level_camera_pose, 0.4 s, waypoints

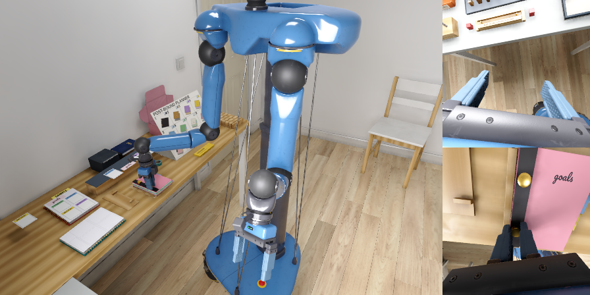R -374 874 1137, 0 100 0, 23 0 97, 17. L 54 674 516, -16 89 -43, -65 23 72, 94. Base. Camera 919, -2 51 86, 100 4 0
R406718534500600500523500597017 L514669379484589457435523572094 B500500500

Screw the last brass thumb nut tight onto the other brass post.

R406719534500600500587500549000 L513669379
